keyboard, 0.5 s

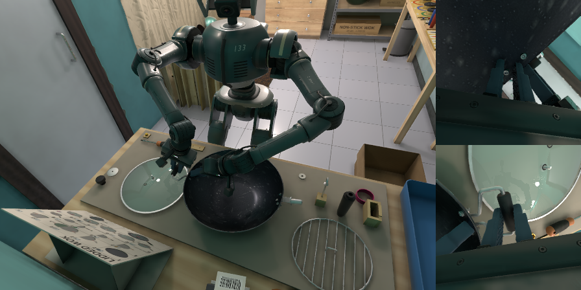R -215 638 554, -31 94 14, -87 -34 36, 17. L -146 657 536, -81 53 25, -58 -74 -33, 15. Base. Camera 748, -7 69 72, 100 10 0

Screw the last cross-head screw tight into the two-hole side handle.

R> x17 L> f1 i1 q1 x6
